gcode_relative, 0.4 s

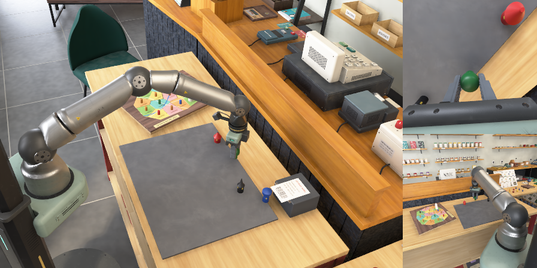R 536 -470 60, 0 0 -100, 99 10 0, 33. Base. Camera -535 -923 1134, 66 37 -65, 50 -87 1

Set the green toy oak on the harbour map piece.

G91 G1 X24.5 Y70.6 Z38.3 A-0.2 B0.0 C2.4 S22.9
